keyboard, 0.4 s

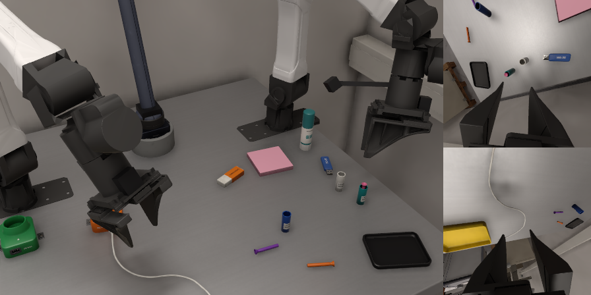R -130 544 538, 47 85 -23, 66 -18 73, 48. L 274 549 758, -12 94 -33, 18 35 92, 51. Camera 1495, 0 58 81, 100 1 0

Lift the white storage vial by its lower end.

R> d65 f11 w19 k3 q24 j6 x8 L> a5 f11 w6 i4 q16 j10 x7
